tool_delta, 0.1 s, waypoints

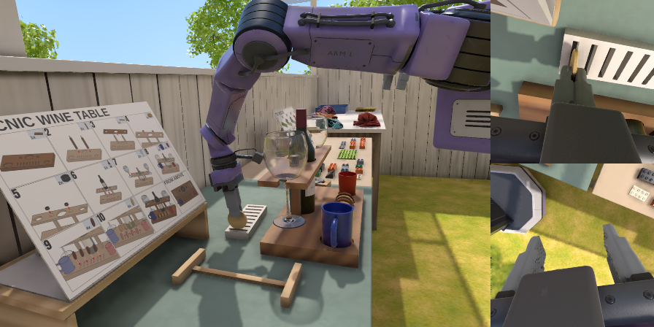R 501 28 1122, -20 98 -4, -17 1 98, 70. L -41 322 796, 16 99 -5, 31 0 95, 5. Base. Camera 1153, -1 24 97, 100 5 0

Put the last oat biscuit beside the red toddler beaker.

R500499500500500500500 L470507403500501500501 B500500500
